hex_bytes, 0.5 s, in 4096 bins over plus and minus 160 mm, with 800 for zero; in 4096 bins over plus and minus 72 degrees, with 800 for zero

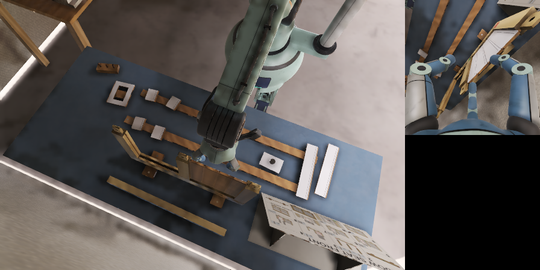R 64 672 222, 6 99 9, -27 11 -96, 73, tips 0 -45 147, 38 23 147, -39 23 147. Base. Camera 1026, 3 92 38, 100 -3 0

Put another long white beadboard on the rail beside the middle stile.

DC054ABC98627A06087A8800800800800800800800800800800800800
